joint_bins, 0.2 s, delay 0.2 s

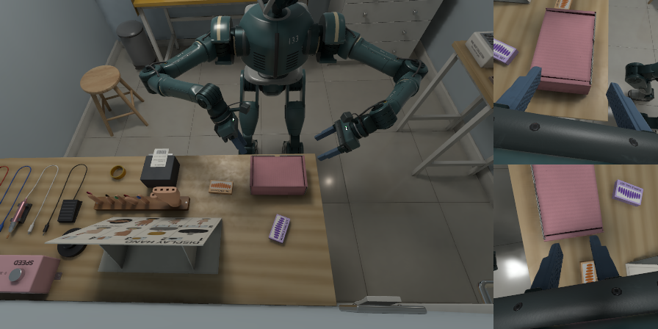R joints 91 48 -75 106 -86 73 -40, 501 -118 188, 29 44 -85, 93 6 35, 36. L joints 81 57 -72 98 -58 65 -62, 492 150 174, 9 -76 -65, -98 3 -17, 86. Torso joints 264. Base. Camera 971 -48 892, -49 -7 -87, -4 100 -5

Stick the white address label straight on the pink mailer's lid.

128 128 128 127 128 128 127 85 128 127 128 127 128 128 128 199 128 125 141 108
